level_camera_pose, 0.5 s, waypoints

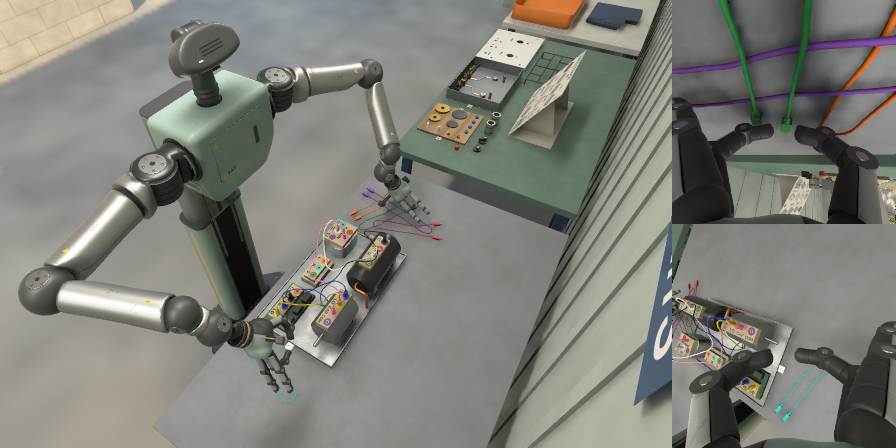R -146 998 477, 61 77 19, -11 32 -94, 22, tips 0 -21 129, 23 101 131, 0 19 130, -23 103 129. L 245 1242 1195, 46 87 18, -47 7 88, 21, tips 0 20 129, 23 -101 131, 0 -18 131, -23 -103 129. Base. Camera 1247, -3 75 66, 100 4 0
R463749369561577519489532406022t500500500i500500500m500500500r500500500 L561810549546587518453507588021t500500500i500500500m500500500r500500500 B500500500

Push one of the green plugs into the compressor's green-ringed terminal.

R463750369561577519489532406022t500501500i500503498 L559811552545587521447506585021t500501500i500497497r500499500
